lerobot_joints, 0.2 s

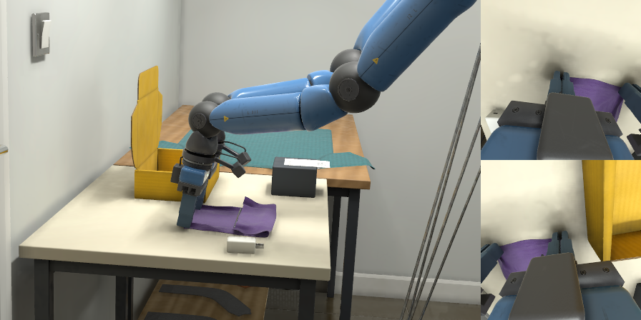R joints -16 31 49 -3 -70 17, 622 -72 16, 18 0 -98, 0 -100 0, 6. L joints -16 31 49 -3 -70 17, 621 73 16, 18 0 -98, 1 -100 0, 6. Torso joints 758. Base. Camera 336 1684 510, 10 -97 -21, -99 -12 4
{"right_j1.pos": -15.8, "right_j2.pos": 30.8, "right_j3.pos": 48.6, "right_j4.pos": -2.7, "right_j5.pos": -69.6, "right_j6.pos": 16.6, "right_grip.pos": 7, "left_j1.pos": -15.9, "left_j2.pos": 30.7, "left_j3.pos": 48.8, "left_j4.pos": -3.0, "left_j5.pos": -69.9, "left_j6.pos": 17.1, "left_grip.pos": 6, "t1.pos": 758.0, "forward.pos": 0.0, "left.pos": 0.0, "turn_left.pos": 0.0}

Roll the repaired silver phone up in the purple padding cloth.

{"right_j1.pos": -15.8, "right_j2.pos": 31.1, "right_j3.pos": 47.6, "right_j4.pos": -1.6, "right_j5.pos": -68.9, "right_j6.pos": 16.3, "right_grip.pos": 2, "left_j1.pos": -15.8, "left_j2.pos": 31.0, "left_j3.pos": 48.0, "left_j4.pos": -1.7, "left_j5.pos": -69.1, "left_j6.pos": 16.7, "left_grip.pos": 1, "t1.pos": 757.7, "forward.pos": 0.0, "left.pos": 0.0, "turn_left.pos": 0.0}
